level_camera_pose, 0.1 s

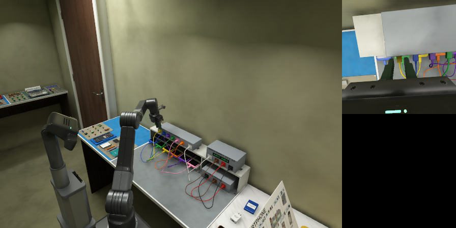R -88 809 1469, 19 97 18, 71 -1 -70, 24. Base. Camera 1013, 0 43 90, 100 -1 0
R478702617519597518571499430024 B500500500

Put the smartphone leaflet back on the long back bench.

R478697617
